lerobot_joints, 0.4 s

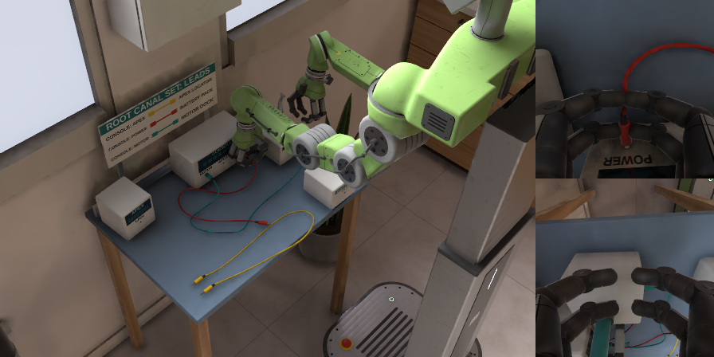R joints -7 6 55 39 153 122 -31, 571 -74 110, 1 26 -97, -100 3 0, 12, tips 18 -14 131, 18 14 131, -18 14 131, -18 -14 130. L joints -7 26 27 35 146 108 56, 613 130 30, 0 0 -100, 12 99 0, 0, tips 18 5 129, 18 -6 129, -18 -10 129, -18 11 129. Torso joints 742. Base. Camera -427 1088 1445, 48 -49 -73, -71 -71 0
{"right_j1.pos": -6.9, "right_j2.pos": 6.4, "right_j3.pos": 55.1, "right_j4.pos": 39.4, "right_j5.pos": 153.1, "right_j6.pos": 121.7, "right_j7.pos": -30.8, "right_grip.pos": 10, "right_thumb_x.pos": 18.2, "right_thumb_y.pos": -13.9, "right_thumb_z.pos": 130.6, "right_index_x.pos": 18.4, "right_index_y.pos": 14.1, "right_index_z.pos": 130.7, "right_middle_x.pos": -18.4, "right_middle_y.pos": 14.2, "right_middle_z.pos": 131.0, "right_ring_x.pos": -18.4, "right_ring_y.pos": -14.2, "right_ring_z.pos": 130.5, "left_j1.pos": -7.2, "left_j2.pos": 26.4, "left_j3.pos": 26.9, "left_j4.pos": 35.4, "left_j5.pos": 145.7, "left_j6.pos": 107.7, "left_j7.pos": 56.0, "left_grip.pos": 0, "left_thumb_x.pos": 18.2, "left_thumb_y.pos": 4.6, "left_thumb_z.pos": 128.8, "left_index_x.pos": 18.4, "left_index_y.pos": -6.1, "left_index_z.pos": 128.9, "left_middle_x.pos": -18.4, "left_middle_y.pos": -9.8, "left_middle_z.pos": 129.2, "left_ring_x.pos": -18.4, "left_ring_y.pos": 11.1, "left_ring_z.pos": 128.9, "t1.pos": 741.5, "forward.pos": 0.0, "left.pos": 0.0, "turn_left.pos": 0.0}

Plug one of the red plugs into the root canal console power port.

{"right_j1.pos": -6.8, "right_j2.pos": 7.1, "right_j3.pos": 54.5, "right_j4.pos": 39.0, "right_j5.pos": 153.3, "right_j6.pos": 121.4, "right_j7.pos": -30.7, "right_grip.pos": 10, "right_thumb_x.pos": 18.2, "right_thumb_y.pos": -14.0, "right_thumb_z.pos": 130.6, "right_index_x.pos": 18.4, "right_index_y.pos": 14.3, "right_index_z.pos": 130.8, "right_middle_x.pos": -18.4, "right_middle_y.pos": 14.9, "right_middle_z.pos": 131.7, "right_ring_x.pos": -18.4, "right_ring_y.pos": -14.4, "right_ring_z.pos": 131.1, "left_j1.pos": -7.2, "left_j2.pos": 33.5, "left_j3.pos": 21.3, "left_j4.pos": 31.2, "left_j5.pos": 147.1, "left_j6.pos": 104.2, "left_j7.pos": 60.0, "left_grip.pos": 0, "left_thumb_x.pos": 18.3, "left_thumb_y.pos": -9.6, "left_thumb_z.pos": 117.4, "left_index_x.pos": 18.4, "left_index_y.pos": 16.1, "left_index_z.pos": 111.8, "left_middle_x.pos": -18.4, "left_middle_y.pos": 13.5, "left_middle_z.pos": 112.3, "left_ring_x.pos": -18.4, "left_ring_y.pos": -11.1, "left_ring_z.pos": 113.7, "t1.pos": 741.5, "forward.pos": -0.1, "left.pos": 0.0, "turn_left.pos": 0.0}
